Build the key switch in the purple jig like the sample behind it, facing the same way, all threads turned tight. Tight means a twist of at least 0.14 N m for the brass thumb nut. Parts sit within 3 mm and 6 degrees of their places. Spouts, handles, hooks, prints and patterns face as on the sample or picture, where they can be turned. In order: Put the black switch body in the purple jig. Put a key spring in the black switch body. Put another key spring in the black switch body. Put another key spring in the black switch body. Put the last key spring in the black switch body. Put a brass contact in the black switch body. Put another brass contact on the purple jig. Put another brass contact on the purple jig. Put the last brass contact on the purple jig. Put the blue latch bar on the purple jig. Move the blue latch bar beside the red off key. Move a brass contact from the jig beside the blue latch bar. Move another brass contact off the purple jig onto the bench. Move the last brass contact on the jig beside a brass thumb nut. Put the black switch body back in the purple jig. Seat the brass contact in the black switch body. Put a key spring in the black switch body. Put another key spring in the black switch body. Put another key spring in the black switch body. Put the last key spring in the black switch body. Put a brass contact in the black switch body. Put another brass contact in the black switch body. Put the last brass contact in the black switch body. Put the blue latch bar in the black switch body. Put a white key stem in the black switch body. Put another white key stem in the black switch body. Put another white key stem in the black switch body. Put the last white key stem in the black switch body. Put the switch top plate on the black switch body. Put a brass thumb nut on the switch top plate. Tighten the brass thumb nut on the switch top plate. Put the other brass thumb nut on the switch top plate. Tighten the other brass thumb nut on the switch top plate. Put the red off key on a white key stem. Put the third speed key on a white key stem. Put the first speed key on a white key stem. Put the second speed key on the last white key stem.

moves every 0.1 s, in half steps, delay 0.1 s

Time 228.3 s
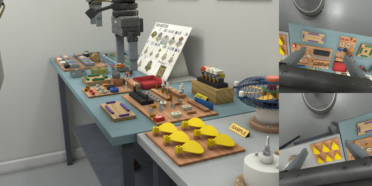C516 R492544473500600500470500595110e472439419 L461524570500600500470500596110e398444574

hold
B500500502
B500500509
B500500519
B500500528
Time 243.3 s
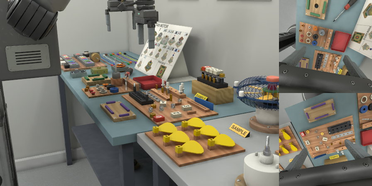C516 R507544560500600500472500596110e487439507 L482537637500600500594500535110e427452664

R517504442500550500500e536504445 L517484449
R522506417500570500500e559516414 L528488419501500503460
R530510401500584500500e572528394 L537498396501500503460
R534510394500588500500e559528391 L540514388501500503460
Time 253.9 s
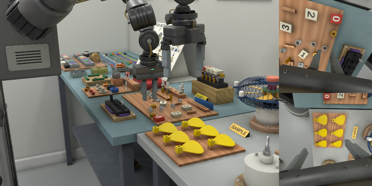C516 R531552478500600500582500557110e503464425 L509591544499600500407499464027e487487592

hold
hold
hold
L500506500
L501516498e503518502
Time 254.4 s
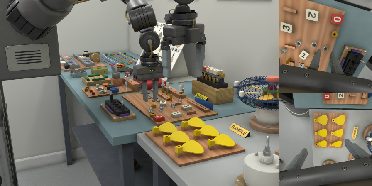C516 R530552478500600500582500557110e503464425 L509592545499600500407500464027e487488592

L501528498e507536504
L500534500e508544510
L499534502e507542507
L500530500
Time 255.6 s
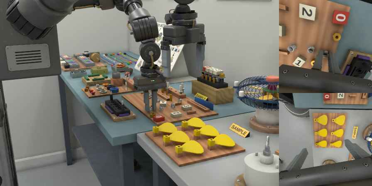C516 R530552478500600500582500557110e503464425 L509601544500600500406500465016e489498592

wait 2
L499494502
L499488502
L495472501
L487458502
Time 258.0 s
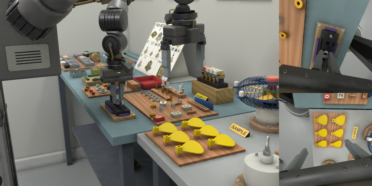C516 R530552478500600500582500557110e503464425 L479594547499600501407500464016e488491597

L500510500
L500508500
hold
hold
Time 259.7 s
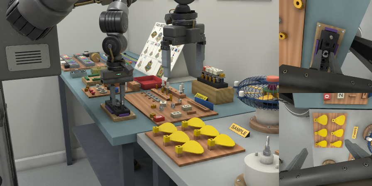C516 R530552478500600501582500557110e503464425 L479594547500600500407500464022e488493597

L529448502
L554454500500502500505
L582474501
L600496500
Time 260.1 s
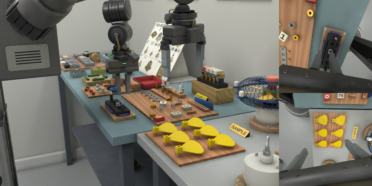C516 R530552478500600500582500557110e503464425 L487585547500600500406500465026e487485599

L609514501
L609522501
L600526500
L586526501
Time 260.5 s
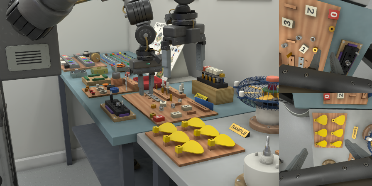C516 R531552478500600500582500557110e503464425 L508587547499600500406499465027e487488598

L560524501
L535518500
L514510499
hold
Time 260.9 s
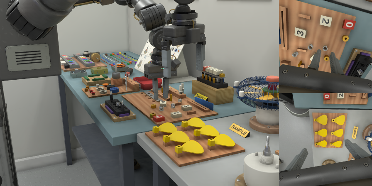C516 R531552478500600500582500557110e503464425 L519591547500600500406500465027e488492592

hold
hold
hold
L500508500
L500518500
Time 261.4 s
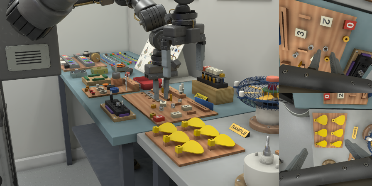C516 R530552478500600500582500557110e503464425 L519592547500600500406500465027e488493592

L499528502
L500534500
L500534500
L498530499
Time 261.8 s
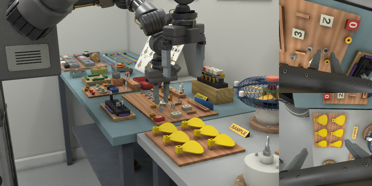C516 R530552478500600500582500557110e503464425 L519596547500600500406500465027e489497592

L498520499e502522504
L498512499e502520504
hold
hold
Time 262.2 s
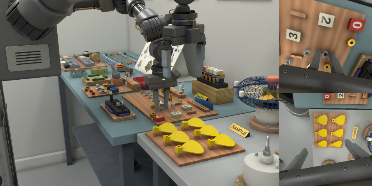C516 R530552478500600501582500557110e503464425 L519601547500600500406500465027e489501592

hold
L500500500500500500473
hold
hold
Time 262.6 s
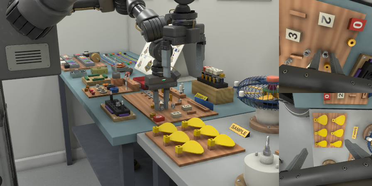C516 R530552478500600500582500557110e503464425 L519601547500600500406500465026e490501592

hold
hold
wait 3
L500494500
L500486500
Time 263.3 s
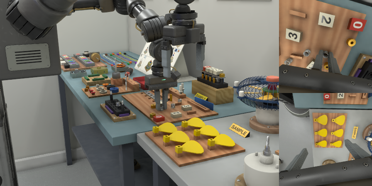C516 R530552478500600501582500557110e503464425 L519601547500600500406500465016e490501592

L500464500
L497444501
L491428499
L478422498
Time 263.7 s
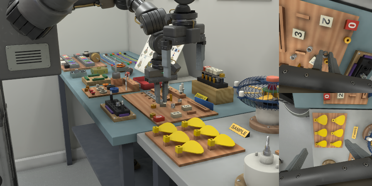C516 R531552478500600501582500557110e503464425 L519593547500600500406500465016e489497593

L451432491
L423448488
L400464483
L389476482
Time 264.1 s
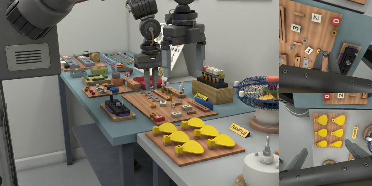C516 R530552478500600501582500557110e503464425 L508581545500600500406501465016e487487596

L389490479
L397506481
L419526486
L445544490
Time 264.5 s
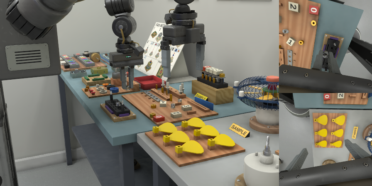C516 R530552478500600501582500557110e503464425 L487579541501600500406501465016e487485597

L473558495
L489560498
L498548499
L500532500
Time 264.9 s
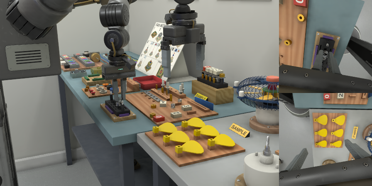C516 R530552478500600500582500557110e503464425 L482590540500600500406500465016e489493594

L499516502
L499506502
hold
L500500500
hold
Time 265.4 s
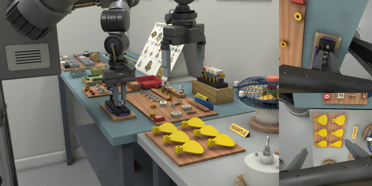C516 R530552478500600500582500557110e503464425 L481593540500600500406500465016e489496594

L500500500
L500504500
L500508500
L500510500
L500510500
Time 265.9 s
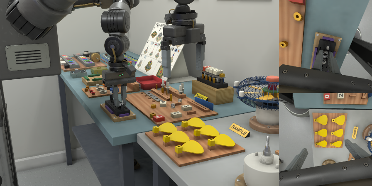C516 R530552478500600500582500557110e503464425 L481594540500600500406500465016e489497593

L500508500
L500506500
hold
hold
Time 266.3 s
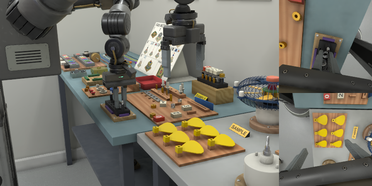C516 R530552478500600500582500557110e503464425 L482596540500600500406500465016e489498593

L500500500500500500510
L500500500500500500506
hold
hold
hold
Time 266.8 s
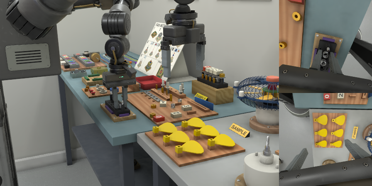C516 R530552478500600500582500557110e503464425 L482596540500600500406500465022e489498593

hold
L499494502
L499486502
L500464500e495464501
L503444499
L509428501
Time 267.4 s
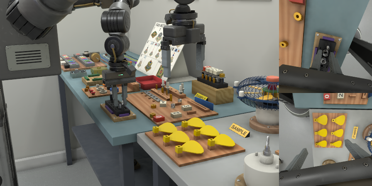C516 R530552478500600500582500557110e503464425 L482593540500600500406500465022e489495594

L522424506500500500505
L552440515
L580464523
L603492527
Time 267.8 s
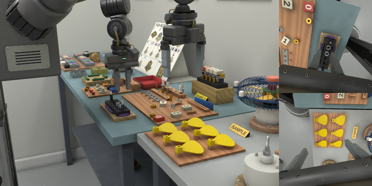C516 R530552478500600501582500557110e503464425 L486579541500600500406500465027e487484597

L612510531
L615520530
L612524531
L607526528
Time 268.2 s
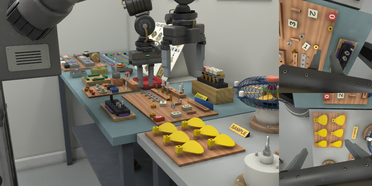C516 R531552478500600500582500557110e503464425 L508579547499600500406499465027e487486599

L598530527
L575538520
L548546513
L525542506
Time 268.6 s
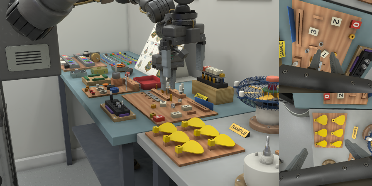C516 R530552478500600500582500557110e503464425 L527585552499600500406499465027e488492594

L509530501
L500516500
hold
hold
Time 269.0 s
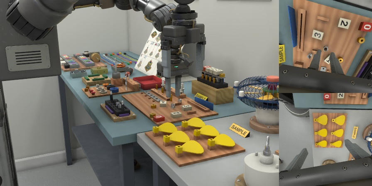C516 R530552478500600500582500557110e503464425 L531592553500600500406500465027e489497592

hold
L500508500
L500516500
L500528500
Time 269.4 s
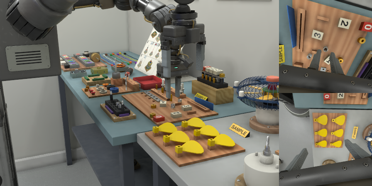C516 R530552478500600501582500557110e503464425 L531593553500600500406500465027e489497592

L500534500
L499534502
L499530502
L498520499
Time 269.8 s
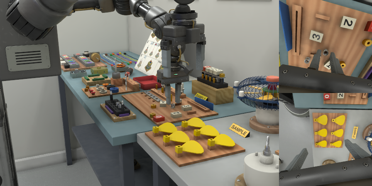C516 R530552478500600501582500557110e503464425 L531599553500600500406500465027e489502591

L498510499
L500504500
hold
hold
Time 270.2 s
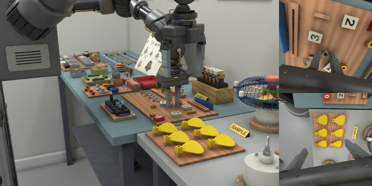C516 R530552478500600501582500557110e503464425 L531601553500600500406500465027e490504591

L500500500500500500473
hold
hold
hold
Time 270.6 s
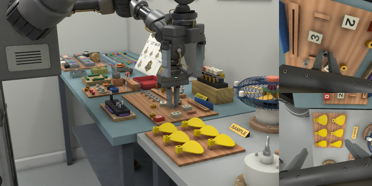C516 R530552478500600500582500557110e503464425 L531601553500600500406500465016e490504591

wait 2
L500492500
L499482502
L495462501
L486444501
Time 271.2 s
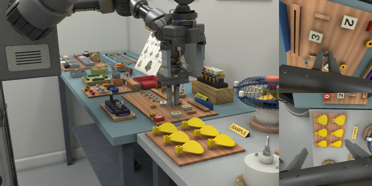C516 R530552478500600501582500557110e503464425 L531599553500600500406500465016e490503591

L458436500
L427442500
L397460500e491454553
L377476502501500503500
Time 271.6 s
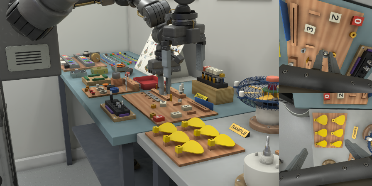C516 R530552478500600501582500557110e503464425 L520587553501600500406501465016e489493598

L368486501
L366492500
L369500500
L378510500
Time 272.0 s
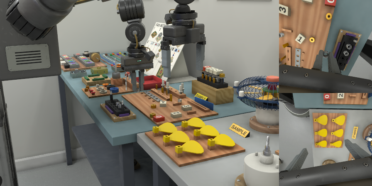C516 R530552478500600501582500557110e503464425 L495585553500600500406500465016e487488607

L404526500
L432538501
L464540501
L486532501
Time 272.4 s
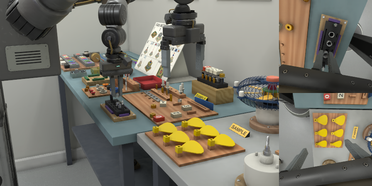C516 R530552478500600501582500557110e503464425 L477590553500600501406500465016e488492606

Le501508494
L500506500
hold
hold
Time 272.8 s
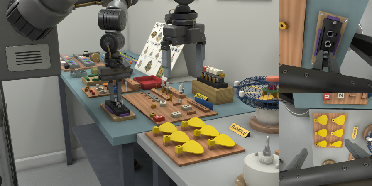C516 R530552478500600500582500557110e503464425 L476593553499600501406500465016e488495605

hold
L500502500
L500506500
L500510500
L500510500
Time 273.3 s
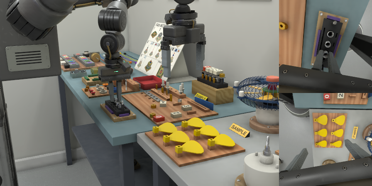C516 R530552478500600500582500557110e503464425 L477594553499600501406500465016e488495605

L500510500
L500508500
hold
hold
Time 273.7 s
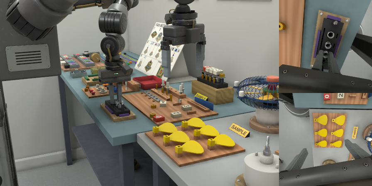C516 R530552478500600500582500557110e503464425 L477596553499600501406500465016e489497605

hold
hold
L500500500500500500510
L500500500500500500506
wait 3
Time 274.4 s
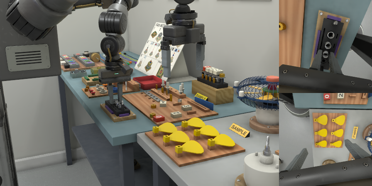C516 R530552478500600500582500557110e503464425 L477596553499600501406500465022e489497605

hold
L498494499
L500486500
L500466500
L503448502
L522438506
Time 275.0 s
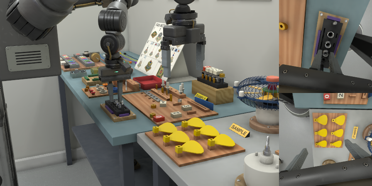C516 R530552478500600500582500557110e503464425 L477593553499600501406500465022e488495605

L547442512498500499503
L577460519
L599482523
L611504525
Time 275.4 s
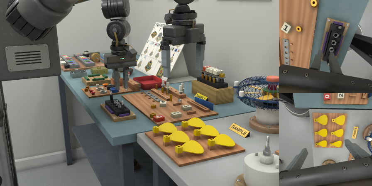C516 R530552478500600501582500557110e503464425 L485582555500600500406500465025e486486610

L614516528e502508501
L616522529
L617522527
L614524528
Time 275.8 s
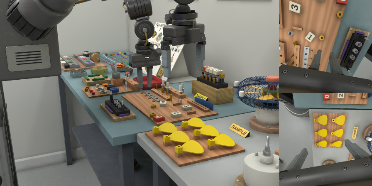C516 R530552478500600500582500557110e503464425 L508584560499600500406499465025e486488611

L611524525
L600524524
L589524519
L563520512
